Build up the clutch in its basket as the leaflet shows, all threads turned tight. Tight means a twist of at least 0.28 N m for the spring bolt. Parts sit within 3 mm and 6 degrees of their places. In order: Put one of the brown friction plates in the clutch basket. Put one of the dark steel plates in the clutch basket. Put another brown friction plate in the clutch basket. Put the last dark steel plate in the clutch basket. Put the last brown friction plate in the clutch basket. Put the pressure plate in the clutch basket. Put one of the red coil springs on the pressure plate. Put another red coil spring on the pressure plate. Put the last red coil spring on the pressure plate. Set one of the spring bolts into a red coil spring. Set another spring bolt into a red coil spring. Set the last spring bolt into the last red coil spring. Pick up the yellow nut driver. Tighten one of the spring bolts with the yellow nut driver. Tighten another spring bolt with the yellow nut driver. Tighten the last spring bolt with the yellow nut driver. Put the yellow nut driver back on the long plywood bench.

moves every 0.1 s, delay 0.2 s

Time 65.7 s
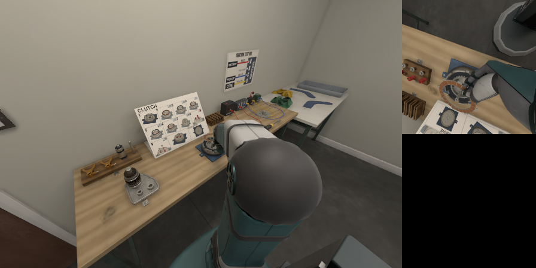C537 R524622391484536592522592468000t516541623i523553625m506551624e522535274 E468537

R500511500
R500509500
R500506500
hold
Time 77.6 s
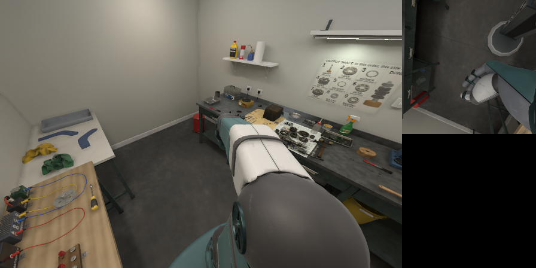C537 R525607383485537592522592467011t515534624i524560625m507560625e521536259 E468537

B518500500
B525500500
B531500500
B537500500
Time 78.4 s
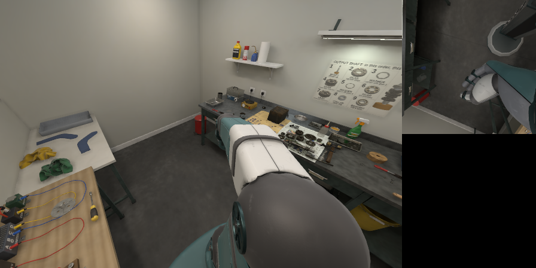C537 R525606383485537592522592467011t515534624i524560625m507560625e520536262 E468537

B561500500
B565500500
B568500501
B570500501
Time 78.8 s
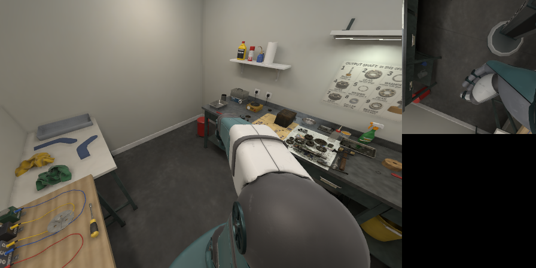C537 R525607383485537592522592467011t515534624i524560625m507560625e519536262 E468537

B571500501
B572500500
B573500500
B574500500
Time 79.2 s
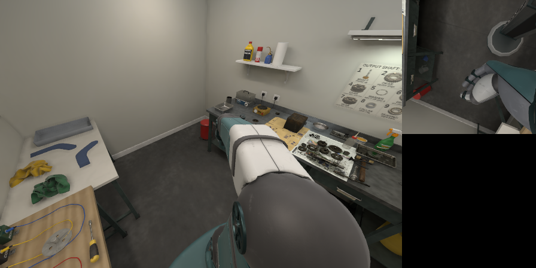C537 R525607383485537592522592467011t515534624i524560625m507560625e519536262 E468537

B573500501
B571500501
B568500501
B566500500
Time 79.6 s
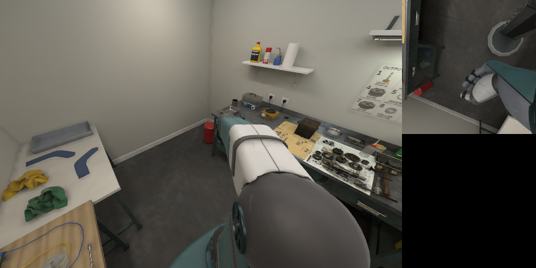C537 R525607383485537592522592467011t515534624i524560625m507560625e519536262 E468537

B563500500
B559500500
B554500500
B550500500
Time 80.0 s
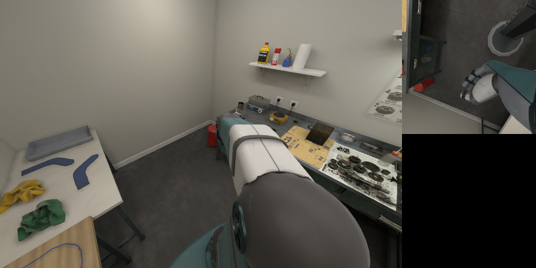C537 R525607383485537592522592467011t515534624i524560625m507560625e520536261 E468537

B545500501
B539500501
B533500500
B527500500
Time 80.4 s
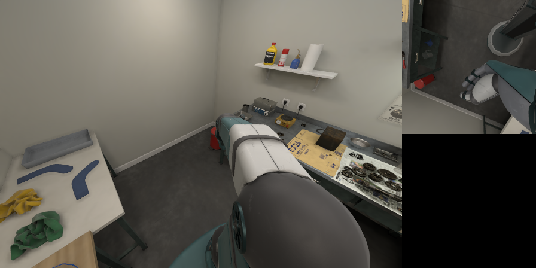C537 R525607383485537592522592467011t515534624i524560625m507560625e521536260 E468537

B521500500
B514500500
B508500500
B502500501
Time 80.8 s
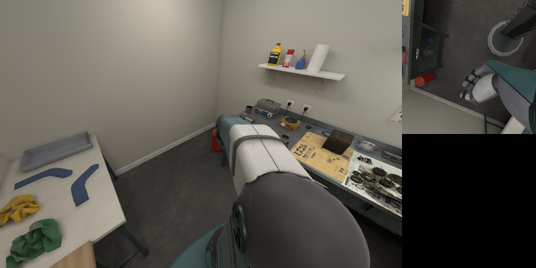C537 R525607383485537592522592467011t515534624i524560625m507560625e521536259 E468537

B500500505
B500500511
B500500517
B500500523
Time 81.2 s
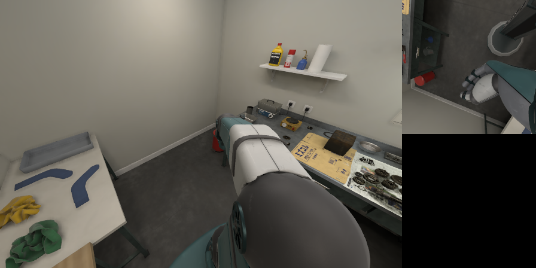C537 R525606383485537592522592467011t515534624i524560625m507560625e521536259 E468537

B500500528
B500500534
R499500500 B500500539
B500500544
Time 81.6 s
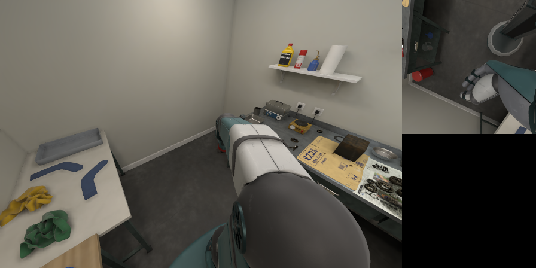C537 R525607383485537592522592467011t515534624i524560625m507560625e521536259 E468537

R499500500500500500500 B500500548
B500500553
B500500558
B500500562
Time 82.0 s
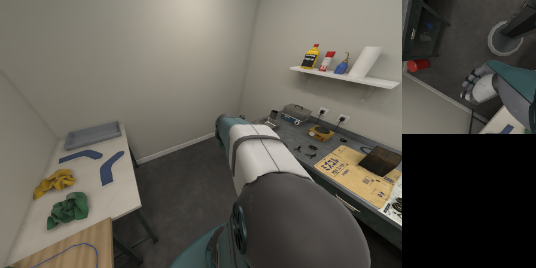C537 R525607383485537592522592467011t515534624i524560625m507560625e521536259 E468537

B500500566
B500500570
B500500573
B500500576
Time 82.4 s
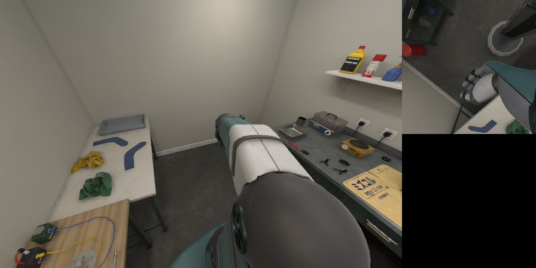C537 R525607383485537592522592467011t515534624i524560625m507560625e521536259 E468537

B500500578
B500500580
R499500500 B500500582
B500500584
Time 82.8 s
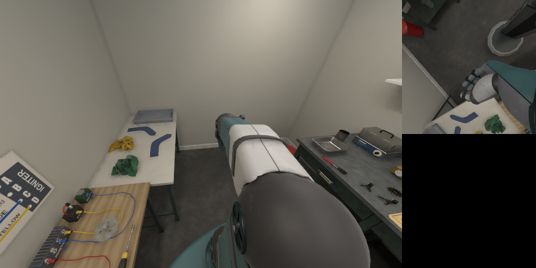C537 R525607383485537592522592467011t515534624i524560625m507560625e521536259 E468537

B500500586
B500500587
B500500586
B500500586
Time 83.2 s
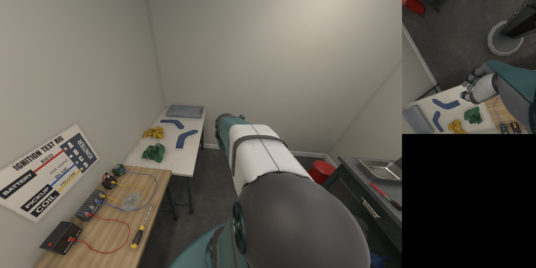C537 R525607383485537592522592467011t515534624i524560625m507560625e521536259 E468537

B500500586
B500500586
B500500584
B500500583
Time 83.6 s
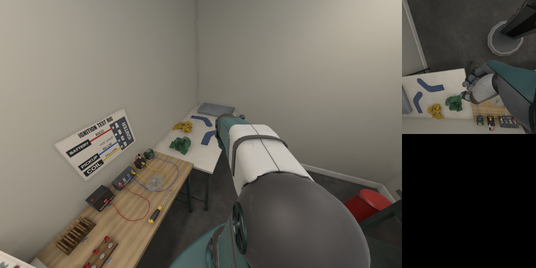C537 R525607383485537592522592467011t515534624i524560625m507560625e521536259 E468537

B500500581
B500500578
B500500575
B500500572
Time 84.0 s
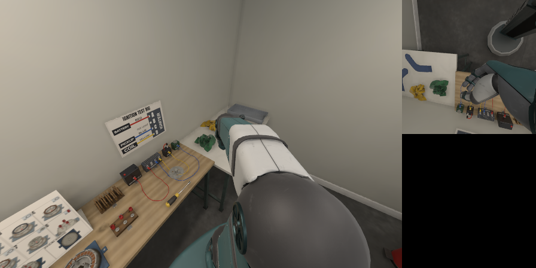C537 R525607383485537592522592467011t515534624i524560625m507560625e521536259 E468537

R500500500 B500500569
B500500566
B500500562
B500500558
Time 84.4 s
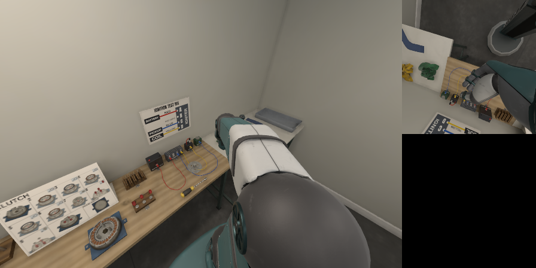C537 R525607383485537592522592467011t515534624i524560625m507560625e521536259 E468537

B500500553
R500500500 B500500548
B500500543
B500500538
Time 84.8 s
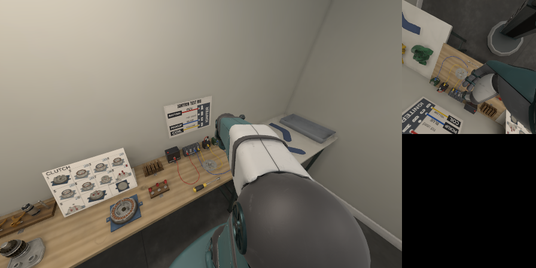C537 R525607383485537592522592467011t515534624i524560625m507560625e521536259 E468537

R501500500 B500500533
B500500527
B500500522
B500500516
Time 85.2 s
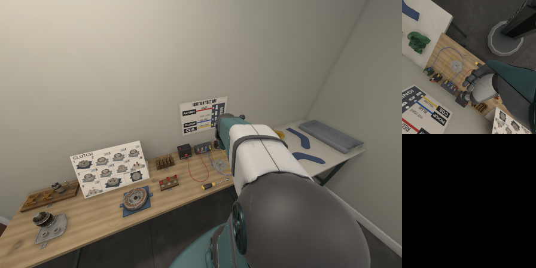C537 R525607383485537592522592467011t515534624i524560625m507560625e521536259 E468537

B500500510
B500500504
hold
hold
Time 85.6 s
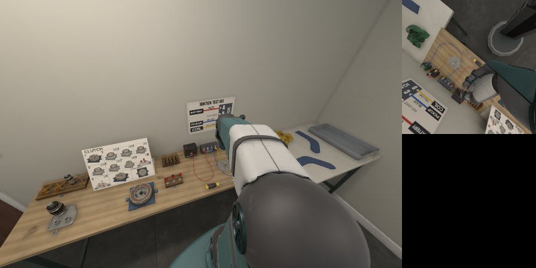C537 R525607383485537592522592467011t515534624i524560625m507560625e521536259 E468537

E506503
E527514
E559530
E589546
E605554
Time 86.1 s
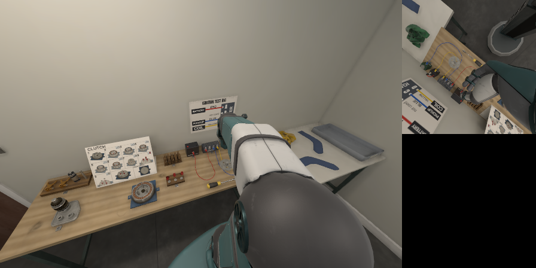C539 R534606382490537592520592465011t515534624i524560625m507560625e523535258 E471539

E600551
E574538
hold
hold
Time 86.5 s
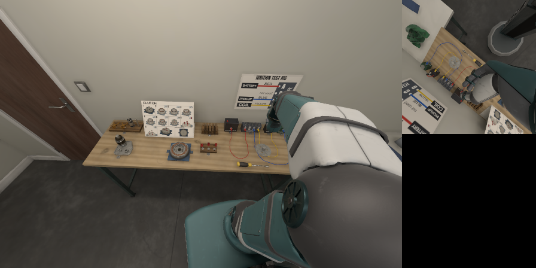C551 R595601357529537588504592460011t515534624i524560625m507560625e535530249 E495551

hold
hold
hold
hold
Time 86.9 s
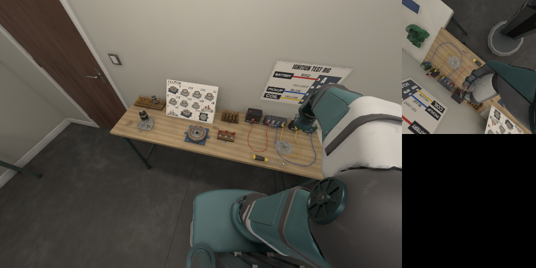C554 R607600348537537585500592460011t515534624i524560625m507560625e536529246 E501554

hold
B504500500
B513500500
B520500500
B518500500
hold
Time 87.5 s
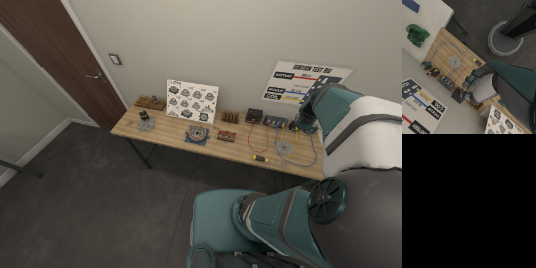C554 R607600348537537585500592460011t515534624i524560625m507560625e536529248 E501554

hold
hold
hold
hold
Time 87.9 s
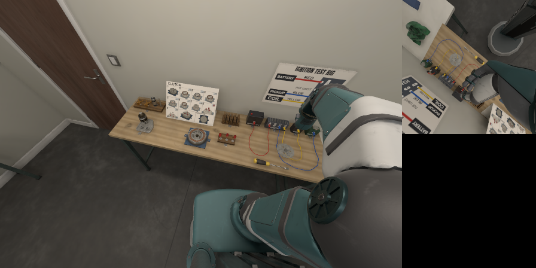C554 R607600348537537585500592460011t515534624i524560625m507560625e536529247 E501554

hold
hold
hold
hold
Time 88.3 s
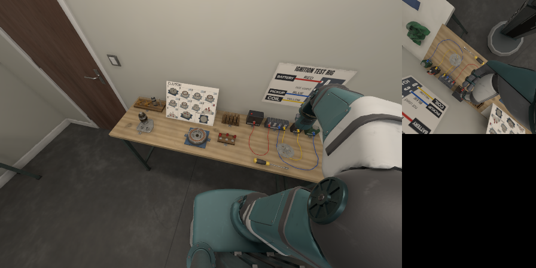C554 R607600348537537585500592460011t515534624i524560625m507560625e536529246 E501554

hold
R505506501498497498500
R510514503496492495500
R517525507493486492500
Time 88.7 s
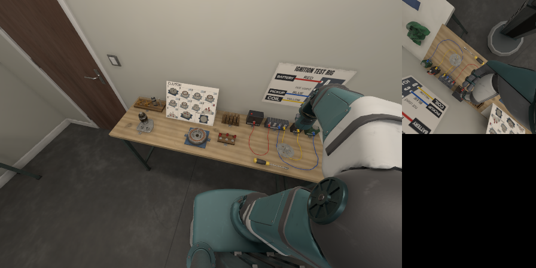C554 R607600348537537585501592460011t515534624i524560625m507560625e537529247 E501554

R523533509490482490500
R528538510488479488500
R530540510487476487500
R531542510487475487500
